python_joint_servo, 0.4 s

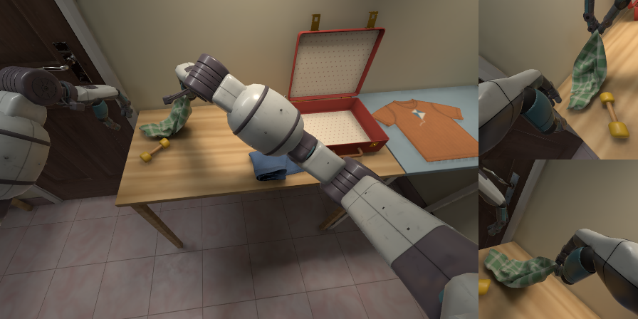R joints 74 16 -50 106 12 -74 40, 801 100 177, 34 11 -93, 89 29 36, 0, tips 21 57 150, 28 71 155, 6 63 151. L joints 56 44 -14 101 55 -73 -4, 776 354 120, 7 -4 -100, -91 41 -8, 40, tips 21 -28 153, 30 -88 155, 6 -88 155. Torso joints 435. Base. Head -6 54. Camera 210 -8 599, 58 -6 -81, -10 -99 0
right.servo_j([1.284, 0.287, -0.869, 1.846, 0.207, -1.298, 0.701])
right.gripper.move(0.000)
right.move_thumb(0.021, 0.057, 0.150)
right.move_index(0.028, 0.071, 0.155)
right.move_middle(0.006, 0.063, 0.151)
left.servo_j([0.970, 0.775, -0.246, 1.762, 0.965, -1.278, -0.075])
left.gripper.move(0.040)
left.move_thumb(0.021, -0.028, 0.153)
left.move_index(0.030, -0.088, 0.155)
left.move_middle(0.006, -0.088, 0.155)
torso.move(0.435)
base.move(0.000, 0.000, 0.000)
head.move(-0.104, 0.942)

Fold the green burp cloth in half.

right.servo_j([1.292, 0.327, -0.828, 1.890, 0.228, -1.189, 0.660])
right.move_thumb(0.025, 0.079, 0.139)
right.move_index(0.029, 0.048, 0.144)
right.move_middle(0.007, 0.059, 0.149)
left.move_thumb(0.021, -0.027, 0.153)
left.move_middle(0.006, -0.088, 0.154)
